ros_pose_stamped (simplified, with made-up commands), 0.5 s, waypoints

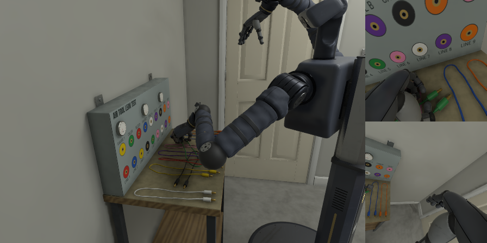R 374 1 1340, 0 0 -100, 100 0 0, 96, tips 15 -12 123, 21 106 124, 4 106 125, -13 107 122, -28 104 102. L 534 320 870, 22 -20 -95, -67 -74 0, 11, tips 17 -29 107, 17 -65 108, 6 -43 75, -10 -41 66, -21 -39 60. Base. Camera -278 963 1369, 73 -59 -35, -64 -77 -5
right_pose: {position: {x: 0.3740, y: 0.0014, z: 1.3404}, orientation: {x: -0.707, y: -0.707, z: 0.000, w: 0.000}}
right_gripper: {position: 0.0960}
right_thumb: {thumb_x: 0.0149, thumb_y: -0.0120, thumb_z: 0.1231}
right_index: {index_x: 0.0211, index_y: 0.1056, index_z: 0.1242}
right_middle: {middle_x: 0.0039, middle_y: 0.1063, middle_z: 0.1253}
right_ring: {ring_x: -0.0126, ring_y: 0.1067, ring_z: 0.1216}
right_little: {little_x: -0.0282, little_y: 0.1044, little_z: 0.1022}
left_pose: {position: {x: 0.5343, y: 0.3205, z: 0.8705}, orientation: {x: 0.923, y: -0.354, z: 0.142, w: 0.052}}
left_gripper: {position: 0.0108}
left_thumb: {thumb_x: 0.0172, thumb_y: -0.0286, thumb_z: 0.1067}
left_index: {index_x: 0.0174, index_y: -0.0654, index_z: 0.1078}
left_middle: {middle_x: 0.0061, middle_y: -0.0434, middle_z: 0.0746}
left_ring: {ring_x: -0.0099, ring_y: -0.0405, ring_z: 0.0662}
left_little: {little_x: -0.0215, little_y: -0.0391, little_z: 0.0596}
base: {forward: 0.0000, left: 0.0000, turn_left: 0.000}

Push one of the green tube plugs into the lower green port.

right_pose: {position: {x: 0.3736, y: 0.0015, z: 1.3405}, orientation: {x: -0.707, y: -0.707, z: 0.000, w: 0.000}}
left_pose: {position: {x: 0.5409, y: 0.3167, z: 0.8610}, orientation: {x: 0.921, y: -0.353, z: 0.153, w: 0.055}}
left_thumb: {thumb_x: 0.0172, thumb_y: -0.0287, thumb_z: 0.1067}
left_index: {index_x: 0.0172, index_y: -0.0656, index_z: 0.1078}
left_middle: {middle_x: 0.0060, middle_y: -0.0443, middle_z: 0.0742}
left_ring: {ring_x: -0.0100, ring_y: -0.0409, ring_z: 0.0662}
left_little: {little_x: -0.0213, little_y: -0.0391, little_z: 0.0602}
